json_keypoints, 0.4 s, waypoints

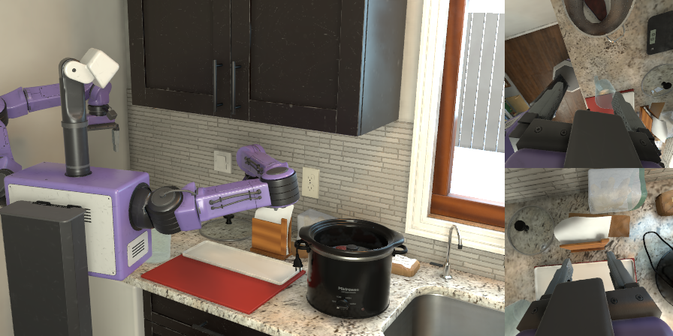R 576 -354 1117, 49 -9 -87, -19 -98 0, 66. L 480 203 1276, 0 0 -100, 77 -64 0, 94. Base. Camera -1254 -907 1780, 91 30 -27, 31 -95 1
{"right": {"points": [517.3, -342.2, 1221.0, 584.4, -311.5, 1117.1, 567.7, -395.6, 1116.9]}, "left": {"points": [480.5, 202.2, 1396.2, 523.9, 166.0, 1276.0, 436.6, 239.3, 1276.4]}, "base": [0.0, 0.0, 0.000]}

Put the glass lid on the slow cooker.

{"right": {"points": [517.5, -340.1, 1221.0, 584.6, -309.6, 1117.0, 567.9, -393.6, 1116.9]}, "left": {"points": [479.5, 203.7, 1396.0, 523.0, 167.3, 1275.9, 435.7, 240.6, 1276.1]}, "base": [0.1, 0.0, 0.223]}
